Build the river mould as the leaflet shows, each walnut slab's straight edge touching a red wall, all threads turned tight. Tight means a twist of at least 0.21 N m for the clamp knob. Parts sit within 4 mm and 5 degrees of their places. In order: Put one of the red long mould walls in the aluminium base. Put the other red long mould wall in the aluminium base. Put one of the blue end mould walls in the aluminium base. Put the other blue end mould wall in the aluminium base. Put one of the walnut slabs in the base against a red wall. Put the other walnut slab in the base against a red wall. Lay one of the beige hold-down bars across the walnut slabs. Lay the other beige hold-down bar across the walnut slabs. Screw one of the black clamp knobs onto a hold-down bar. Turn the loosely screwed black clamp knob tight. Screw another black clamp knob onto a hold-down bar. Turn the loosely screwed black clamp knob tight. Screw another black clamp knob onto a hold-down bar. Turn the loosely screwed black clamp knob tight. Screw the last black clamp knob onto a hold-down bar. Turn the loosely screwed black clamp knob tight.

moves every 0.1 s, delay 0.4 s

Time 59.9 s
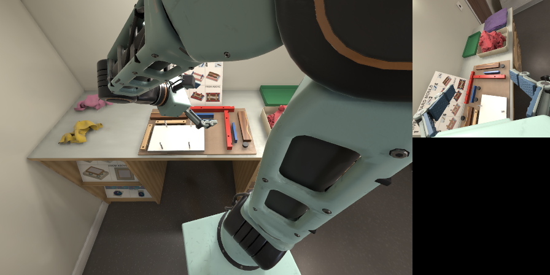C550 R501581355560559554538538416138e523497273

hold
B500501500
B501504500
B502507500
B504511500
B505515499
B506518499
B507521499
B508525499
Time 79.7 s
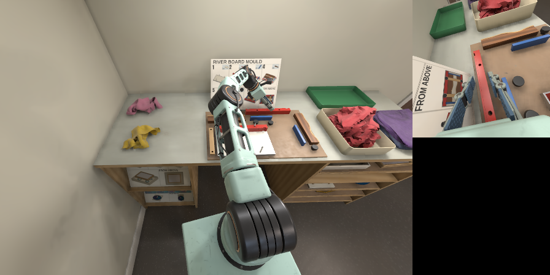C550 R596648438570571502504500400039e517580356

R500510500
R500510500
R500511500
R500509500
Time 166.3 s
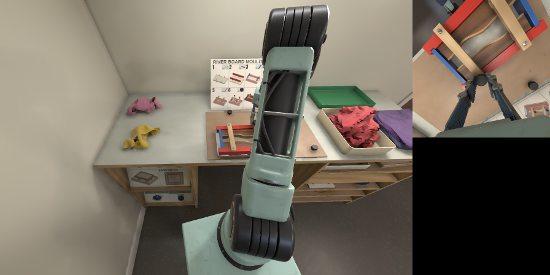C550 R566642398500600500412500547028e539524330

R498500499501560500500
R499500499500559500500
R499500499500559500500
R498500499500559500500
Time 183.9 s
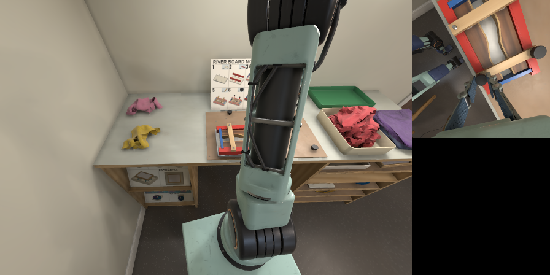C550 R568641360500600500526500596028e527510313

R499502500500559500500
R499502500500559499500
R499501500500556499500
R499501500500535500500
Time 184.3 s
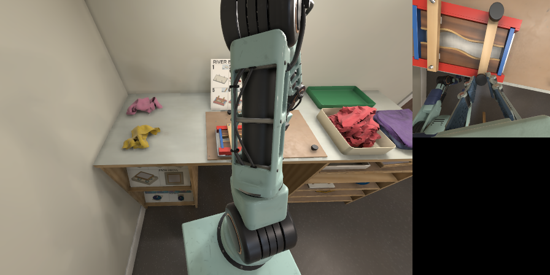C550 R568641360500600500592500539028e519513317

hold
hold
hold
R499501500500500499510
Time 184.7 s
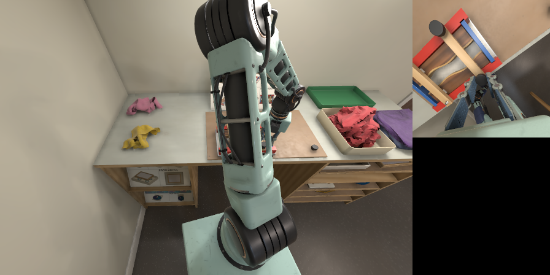C550 R568641360500600500589500455028e511517321

R499501500500500500509
R500501500500501500500
hold
R500500501500487500507
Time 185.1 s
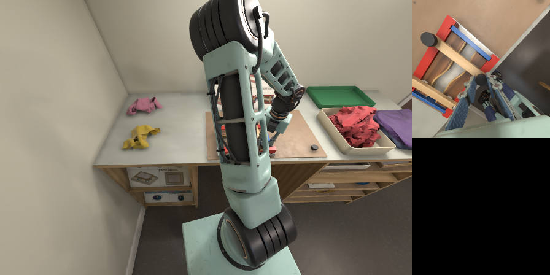C550 R568641360500600500584500446028e509518322

R500500501500462500500
R501500500500446500500
R500500500500443500500
R500500500500441500500
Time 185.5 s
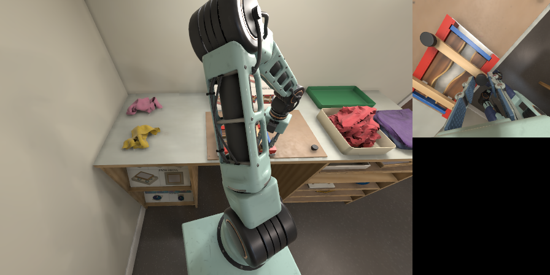C550 R568641360500600500584500445037e509518322

R500500500500441500500
R500499500500442500500
R500499500500442500500
R500500500500441500500
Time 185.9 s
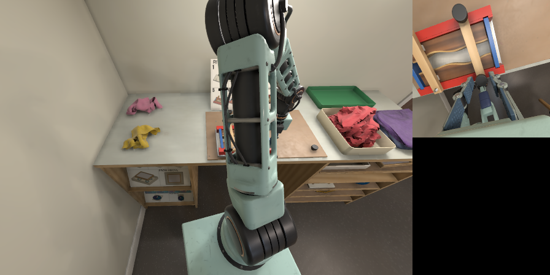C550 R568642360500600500599500513044e517514318

R500501500499442500500
R500500500499442500500
R500500500500442500500
R500500500500442501500
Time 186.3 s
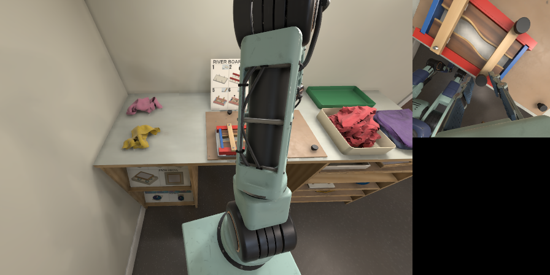C550 R568641360500600500551500586044e525510314

R500500500500441501500
R500500501500441500500
R500500500500441500500
R500500500500442500500
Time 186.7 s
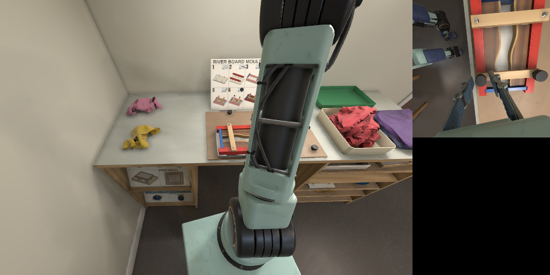C550 R568641360500600500466500594044e532508311

R500500500500442500500
R500500500500441500500
R500500500500442500500
R500500500500441500500
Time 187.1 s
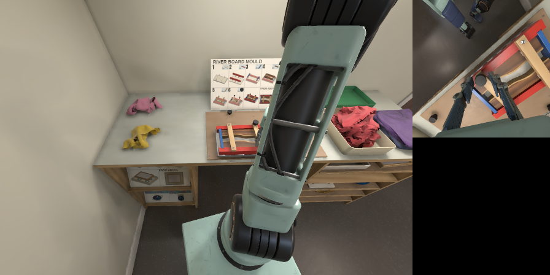C550 R568641360500600500405500530044e538508308

R500500500500442500500
R500500500500456500475
hold
R500500500500511500500
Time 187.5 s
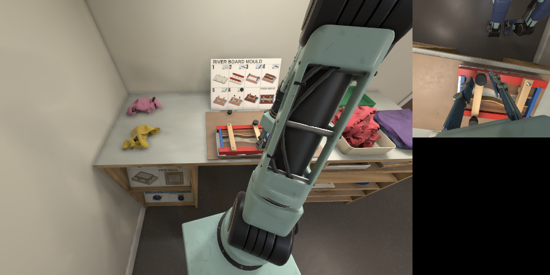C550 R568641360500600500416500445044e543507306

R500500500500538500500
R500500500500554500500
R500500500500559500500
R500500500500558500500
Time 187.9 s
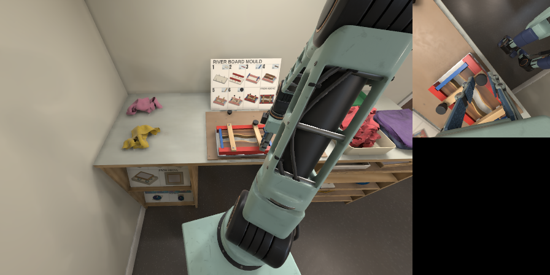C550 R568641360500600500464500407033e547507304

R500500500500557500500
R499500500500558500500
R499500500500559500500
R499500500500559500500e484502508
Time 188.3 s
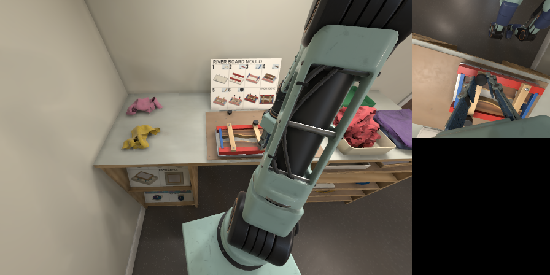C550 R568641360500600500411500454028e543507306

R499500500500557500500
R499500500500558500500
R499500500500559500500
R498500500500558500500
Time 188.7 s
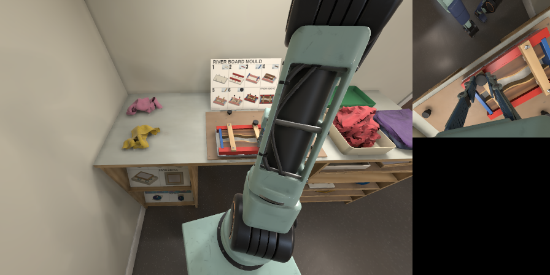C550 R568642360500600500409500540028e537508308

R498500500500558500500
R498500500500558500500
R498500501500557500500
R498500501500558500500
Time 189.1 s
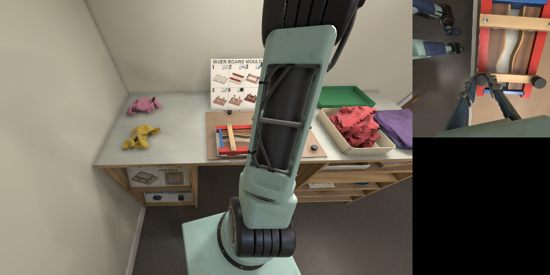C550 R568642360500600500474500597028e531509312

R498500501500558500500
R498500501500559500500
R499500501500559500500
R499500501500558499500
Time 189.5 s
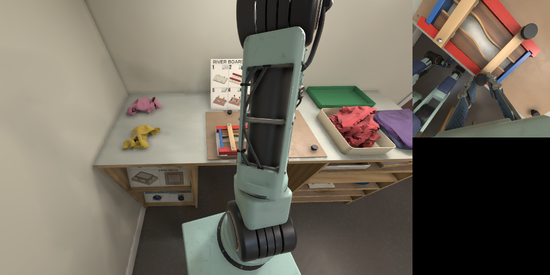C550 R568642360500600500558500581028e524511315

R499500501500558499500
R499500501501545500500
R499500501500521499500
hold
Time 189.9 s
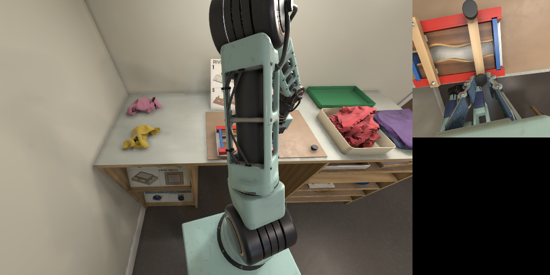C550 R568642360500600500600500506028e516515319

R500500501500500500500
hold
hold
R500500501500499500510
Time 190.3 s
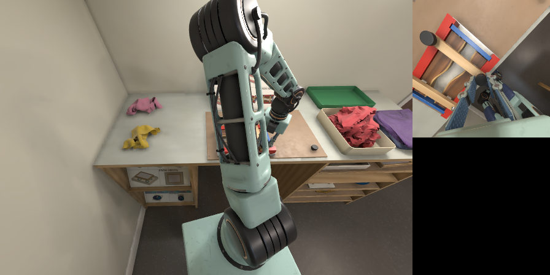C550 R568642360500600500584500445028e509519323

R500500501500499500509
hold
R500500500
R500500500500487500507
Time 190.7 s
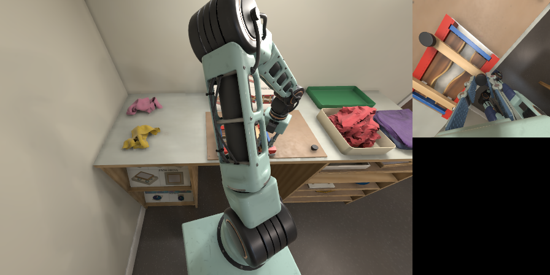C550 R568642360500600500583500445028e509519323

R500500500500463500500
R500500499500446500500
R500500500500441500500
R500500500500441500500
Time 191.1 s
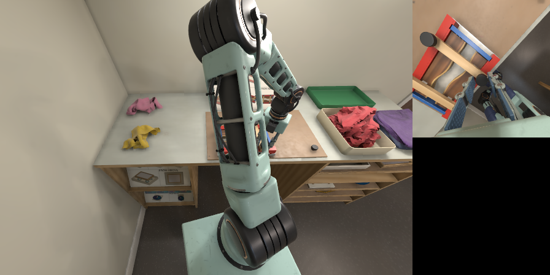C550 R568642360500600500585500447037e509519323

R500500500500442500500
R500500500500442500500
R500499500500441500500
R500499500499441500500
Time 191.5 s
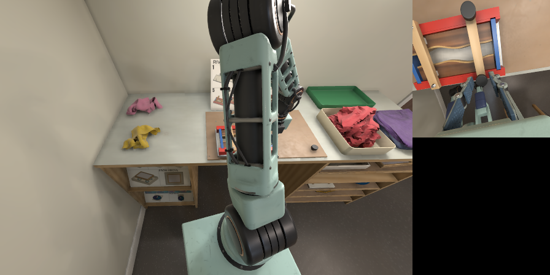C550 R568642360500600500597500525044e516514319

R500500500499441500500
R500500500500442500500
R500500500500442501500
R500500500500441501500
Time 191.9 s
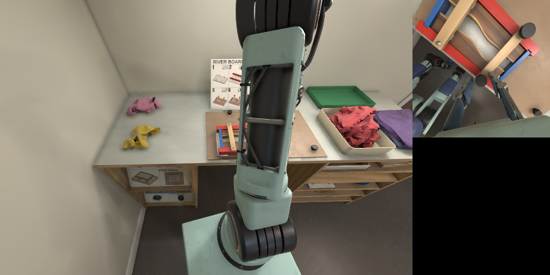C550 R568642360500600500552500585044e525511314

R501500500500441500500
R500500500500443500500
R500500500500442500500
R500500500500442500500
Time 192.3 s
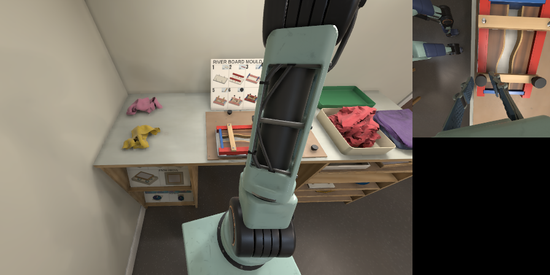C550 R568642360500600500454500589044e532509311

R500500500499442500500
R500500500499442500500
R500500500500441500500
R500500500500442500500
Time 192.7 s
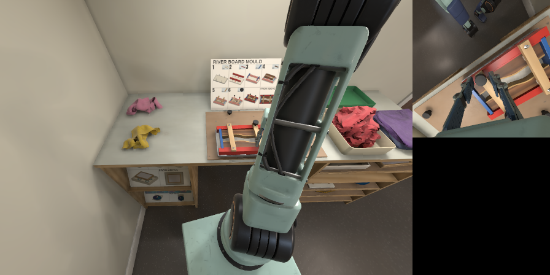C550 R568642360500600500402500520044e538508308

R500500499500441500500
R500500500500456500475
R500500500500482500500
R500500500500511500500
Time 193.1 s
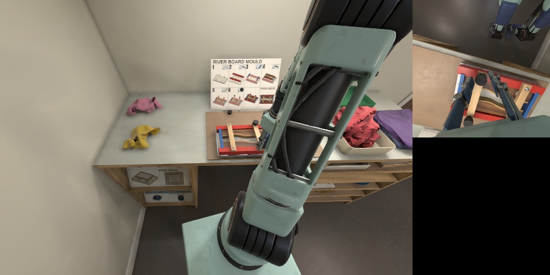C550 R568642360500600500423500436044e543507306

R500500500500538500500
R500500500500554500500
R500500500500559500500
R500500500501558500500
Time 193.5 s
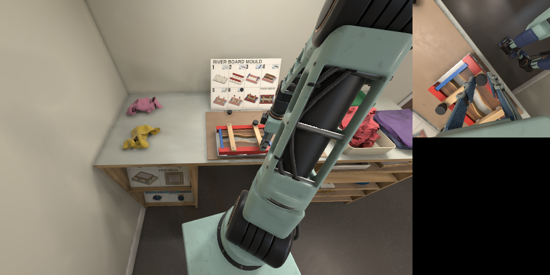C550 R568642360500600500464500407034e547507304

R500500500501559500500
R499500500500559500500
R499500500500559500500
R499500500500558500500
